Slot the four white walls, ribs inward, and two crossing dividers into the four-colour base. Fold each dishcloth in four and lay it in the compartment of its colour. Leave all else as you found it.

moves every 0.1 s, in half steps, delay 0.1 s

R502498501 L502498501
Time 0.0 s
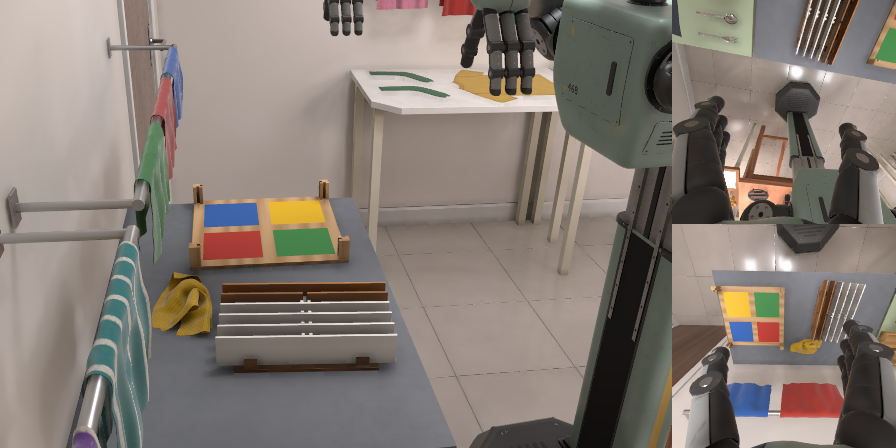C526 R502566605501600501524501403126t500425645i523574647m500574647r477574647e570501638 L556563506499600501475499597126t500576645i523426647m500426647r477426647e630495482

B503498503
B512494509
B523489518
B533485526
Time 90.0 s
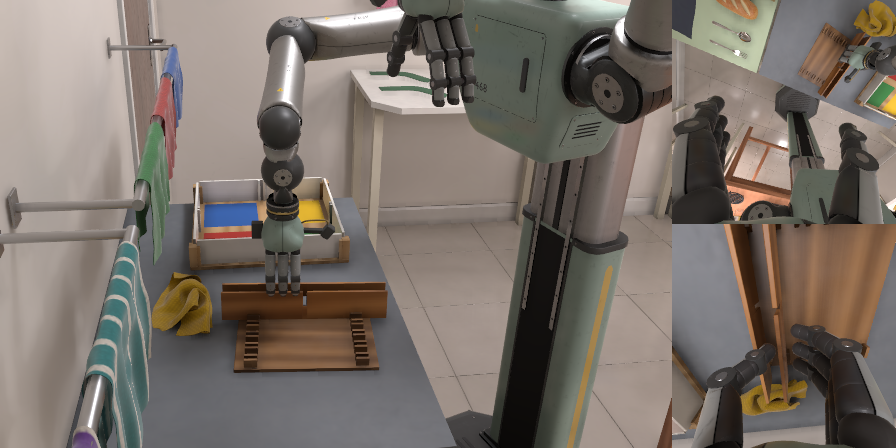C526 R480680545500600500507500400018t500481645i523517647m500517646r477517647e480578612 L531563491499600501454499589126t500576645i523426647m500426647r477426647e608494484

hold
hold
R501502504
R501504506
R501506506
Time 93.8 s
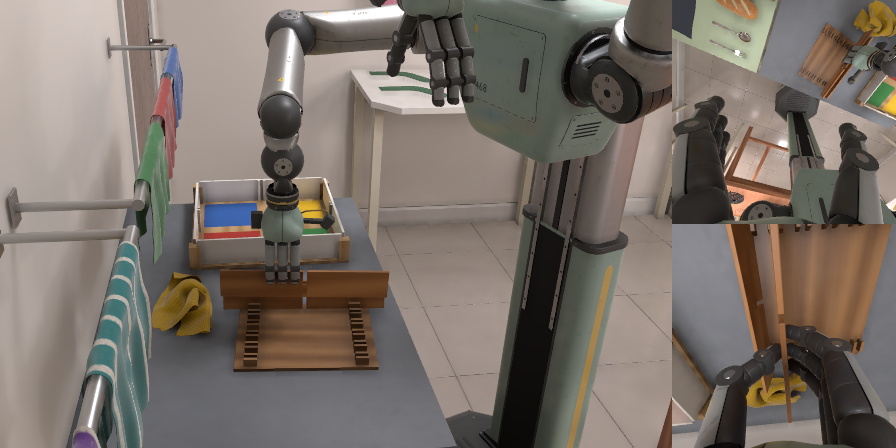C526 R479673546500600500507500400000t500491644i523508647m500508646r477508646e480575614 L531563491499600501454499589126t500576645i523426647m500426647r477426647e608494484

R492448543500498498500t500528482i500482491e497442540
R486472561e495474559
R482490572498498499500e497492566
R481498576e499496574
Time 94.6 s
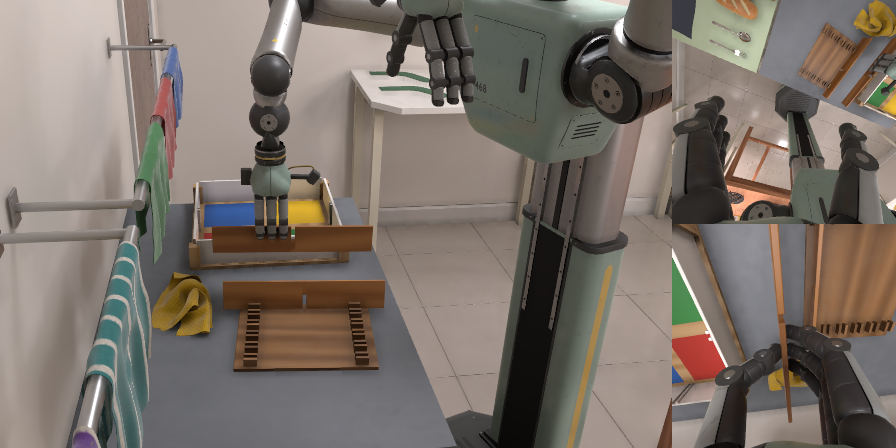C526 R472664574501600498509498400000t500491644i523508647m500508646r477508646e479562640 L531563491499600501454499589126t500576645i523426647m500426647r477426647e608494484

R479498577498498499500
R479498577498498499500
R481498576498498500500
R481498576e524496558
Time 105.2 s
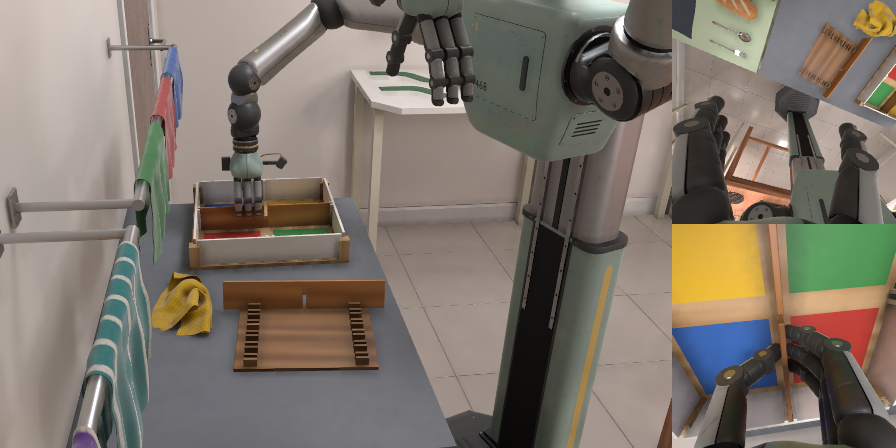C526 R453686642503600491516491402000t500490644i523508646m500508646r477508646e500573686 L531563491499600500454499589126t500576645i523426647m500426647r477426647e608494483

R501500498
R502502500
hold
hold
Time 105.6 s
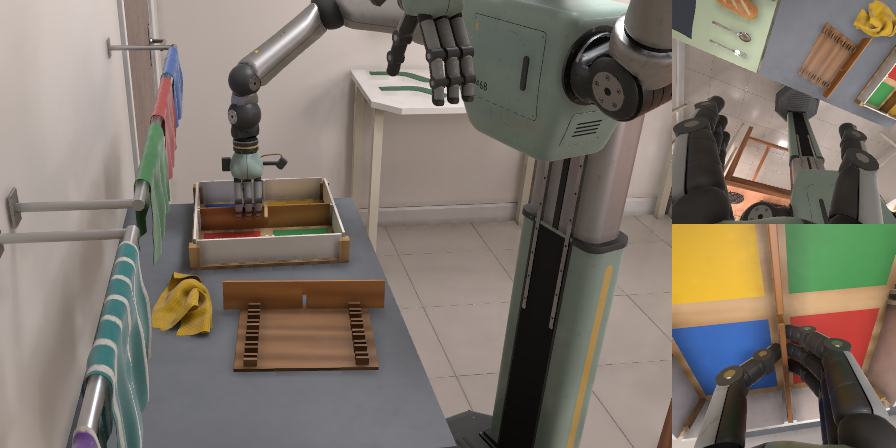C526 R453686642503600492516491402000t500490644i523507646m500508646r477508646e499573686 L531562491499600500454499589126t500576645i523426647m500426647r477426647e608494483

R502498500
hold
hold
hold
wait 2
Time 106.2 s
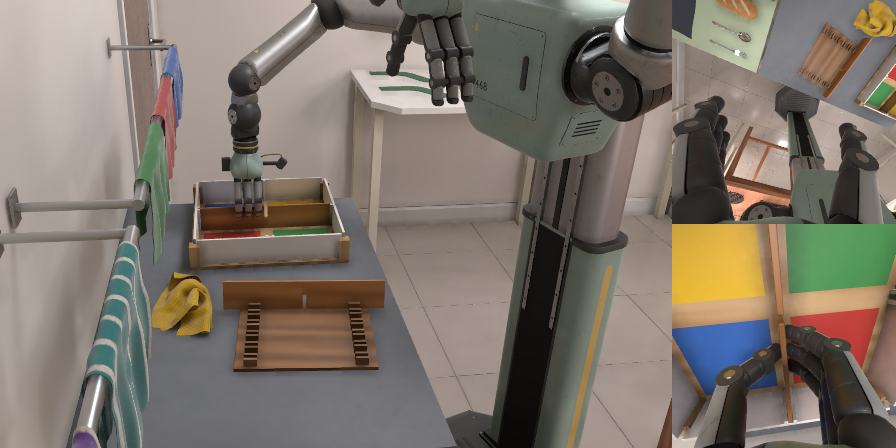C526 R453686642503600492516491402001t500490645i523508646m500508646r477508646e499573686 L531562491499600500454499589126t500576645i523426647m500426647r477426647e608494483

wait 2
Rt500519491i500486493m500488494r500486493
Rt500506498i500496499m500496499r500496499
Rt500499500i500501500m500501500r500501500
hold
Rt500499499i500501499m500501499r500501499
hold
Rt500497500i500503500m500503500r500503500
Rt500493500i500508500m500508500r500508500
Rt500491500
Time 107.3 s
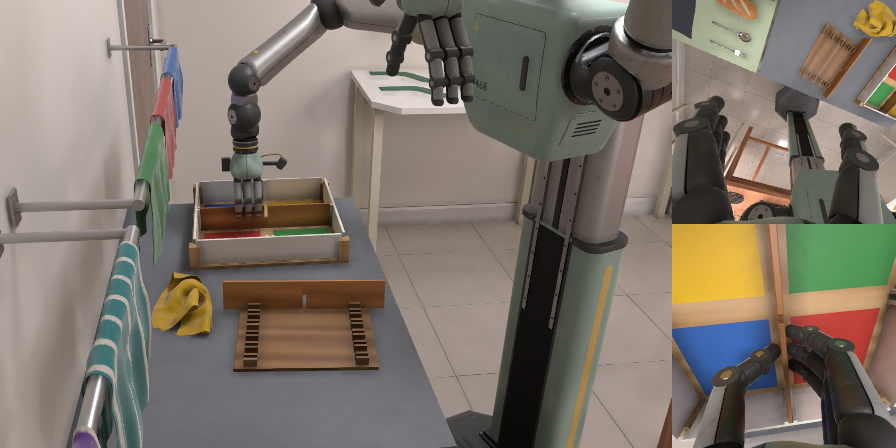C526 R452686642503600492516491402007t500487644i523511646m500511646r477511646e499573686 L531563491499600500454499589126t500576645i523426647m500426647r477426647e608494483

Rt500495500
hold
hold
hold
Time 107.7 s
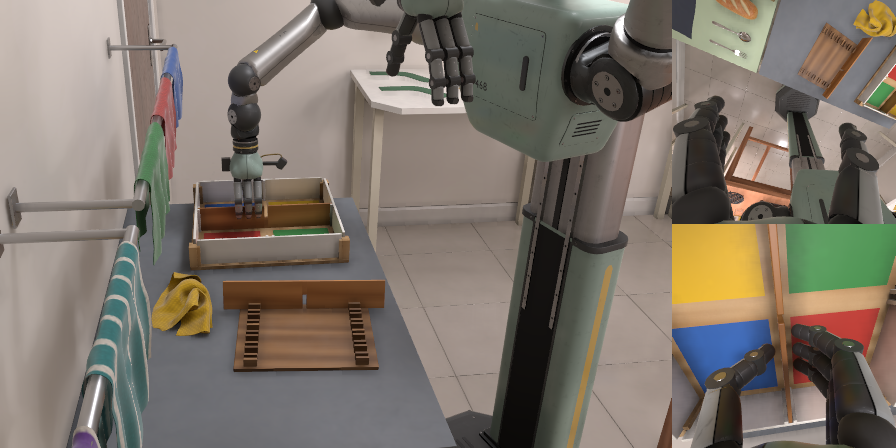C526 R453686642503600492516491402019t500480644i523517646m500517646r477517646e499573686 L531563491499600500454499589126t500576645i523426647m500426647r477426647e608494483

hold
R504486499
R504474499
R503458497
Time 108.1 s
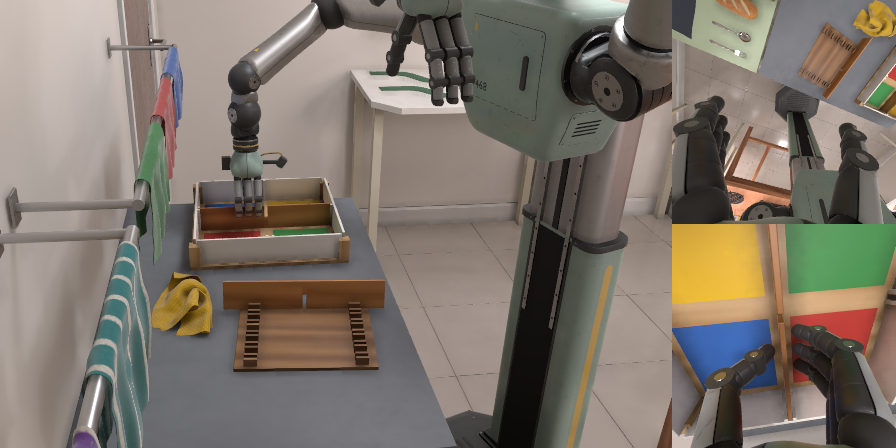C526 R453685642503600491516491402020t500480644i523518646m500518646r477518646e500573687 L531563491499600500454499589126t500576645i523426647m500426647r477426647e608494483

R504448493
R513454466
R521468440502502501500
R525484422
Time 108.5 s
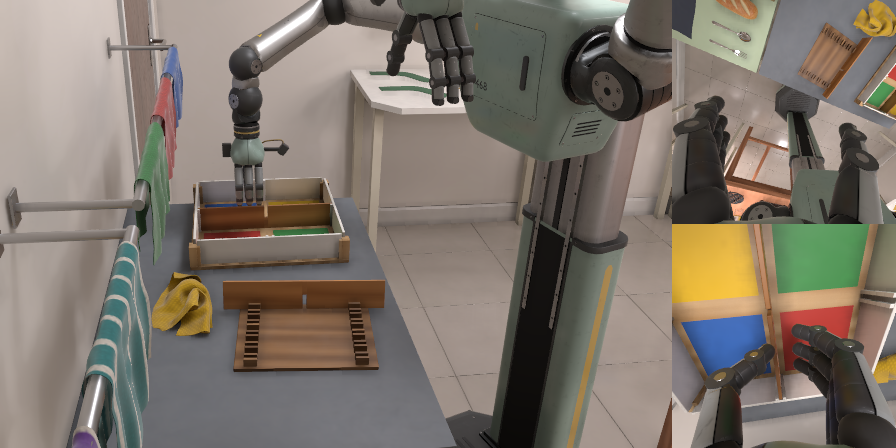C526 R454676637502600492516491402020t500480644i523518646m500518646r477518646e501571688 L531562492499600500454499589126t500576645i523426647m500426647r477426647e608494483

R525494416502502500500
R527498413504502499500e457494451
R527498415e460490444
R527498415502502501500
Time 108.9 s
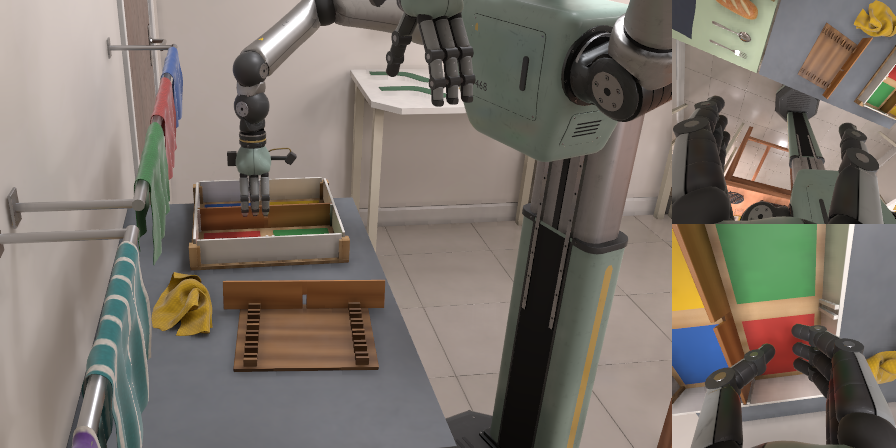C526 R459675622502600494514494401020t500480644i523518646m500518646r477518646e495570680 L531563491499600500454499589126t500576645i523426647m500426647r477426647e608494483

R527498415502504501500
R527498415
R527498415500502500500
R526498418502504500500
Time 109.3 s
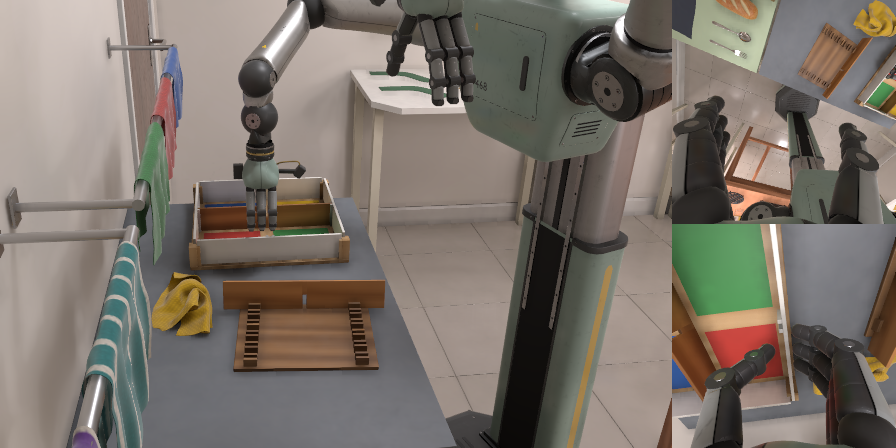C526 R465675601501600496512496401020t500480644i523518646m500518646r477518646e487569668 L531562491499600500454499589126t500576645i523426647m500426647r477426647e608494483

R527498415e469498423
R527498415502502501500
R526498418502502501500
R526498418502502500500
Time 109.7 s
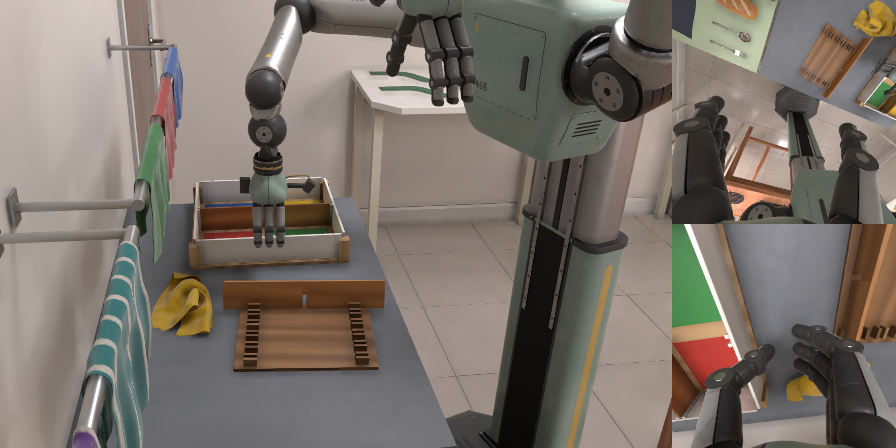C526 R470675583501600498510498401020t500480644i523518646m500518646r477518646e481570652 L531563491499600500454499589126t500576645i523426647m500426647r477426647e608494483

R526498418502502500500
R527498415502504501500
R527498415
R523504431e499504426
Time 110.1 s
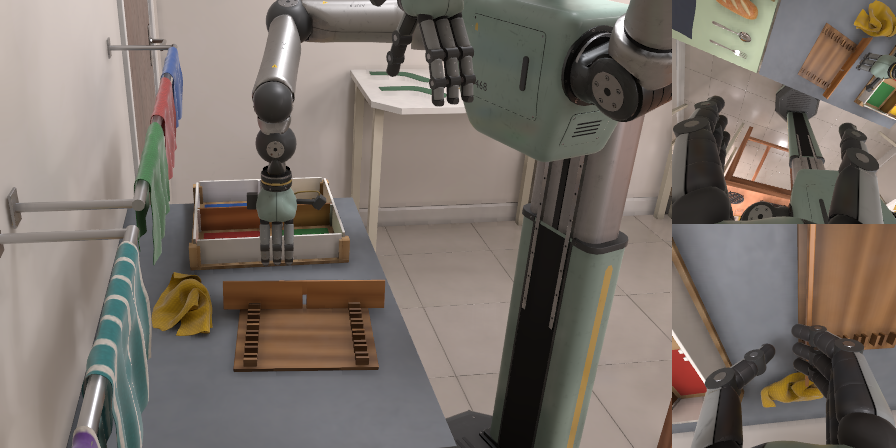C526 R476675564500600499508499400020t500480644i523518646m500518646r477518646e478572633 L531563491499600500454499589126t500576645i523426647m500426647r477426647e608494483

R517512451502502500500
R509520475
R505524495
R500514502
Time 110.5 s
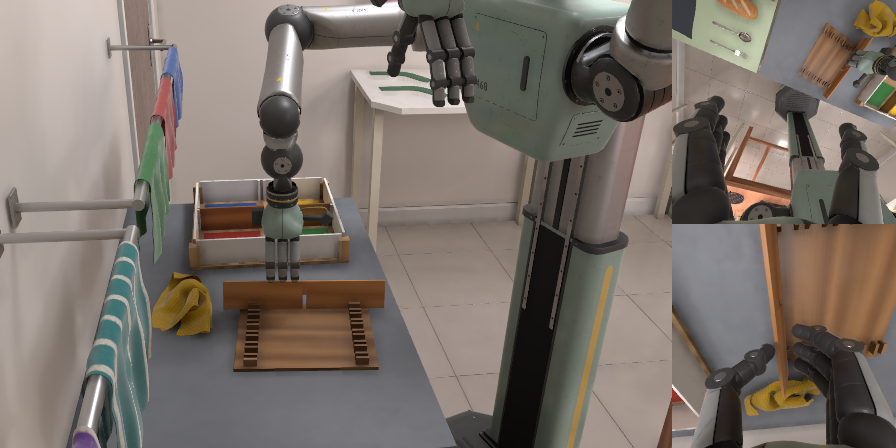C526 R479678555501600501507501400020t500480644i523518646m500518646r477518646e479574620 L531563491499600501454499589126t500576645i523426647m500426647r477426647e608494483

hold
hold
R502498501
hold
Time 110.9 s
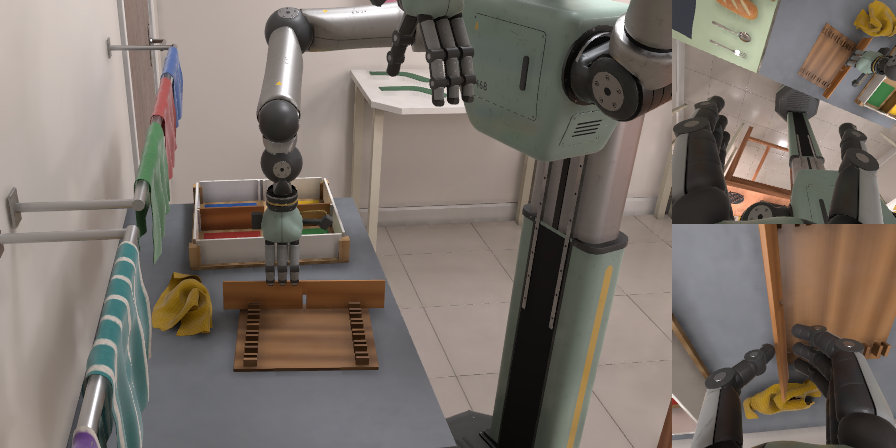C526 R479680555500600501507501400020t500480644i523518646m500518646r477518646e479575620 L531563491499600501454499589126t500576645i523426647m500426647r477426647e608494483

hold
hold
R501500504
hold
hold
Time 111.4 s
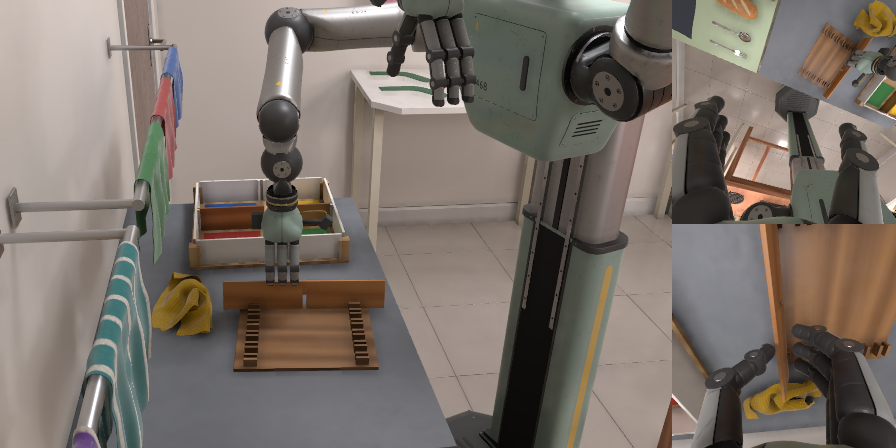C526 R479680555500600500507500400020t500480644i523518646m500518646r477518646e479575621 L531563491499600501454499589126t500576645i523426647m500426647r477426647e608494483

hold
R500498502
R501500506
R502502508
R502506508
R501506506
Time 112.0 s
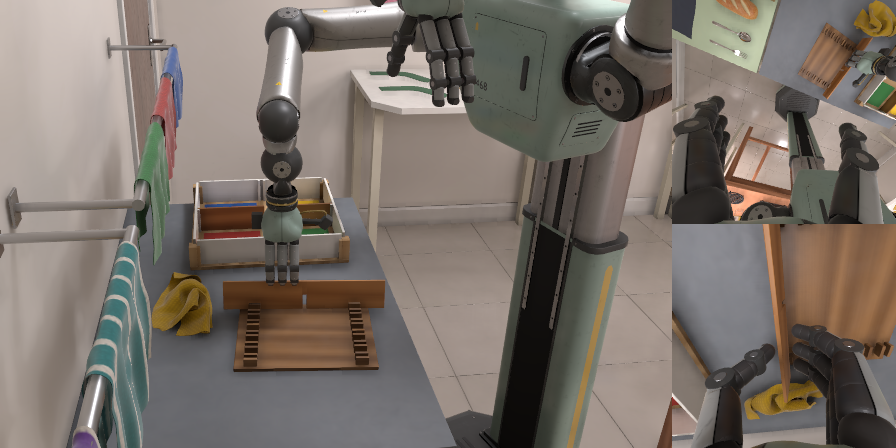C526 R479680556500600500507500400020t500480644i523518646m500518646r477518646e479575621 L531563491499600501454499589126t500576645i523426647m500426647r477426647e608494483

R501508506
R501510504
R500512502
R502512501
